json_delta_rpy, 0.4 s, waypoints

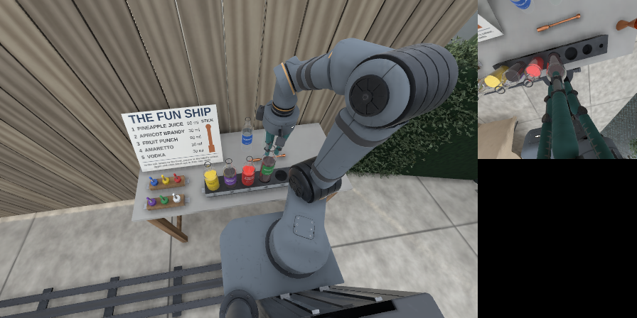R 389 -24 279, 0 0 -100, 48 -88 0, 26. Camera 9 158 840, 54 -8 -84, -15 -99 0

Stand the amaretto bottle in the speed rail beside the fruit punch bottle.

{"arm": {"position": {"x": 0.7, "y": -0.1, "z": -11.4}, "rotation": {"roll": 0.0, "pitch": 0.0, "yaw": -1.5}, "grip": 0.11}}
